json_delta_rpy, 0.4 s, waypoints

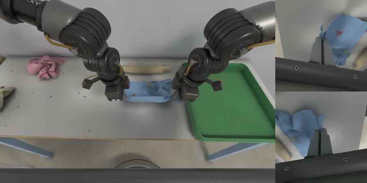R 407 -147 122, 9 17 -98, -100 3 -9, 2. L 410 58 121, 8 -17 -98, 100 -2 8, 2. Base. Head 0 55. Camera 123 0 566, 57 0 -82, 0 -100 0

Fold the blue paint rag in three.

{"right": {"position": {"x": -12.8, "y": -0.3, "z": -8.1}, "grip": 0.03}, "left": {"position": {"x": -12.8, "y": -0.1, "z": -8.1}, "rotation": {"roll": 0.1, "pitch": 0.1, "yaw": -0.1}, "grip": 0.03}}
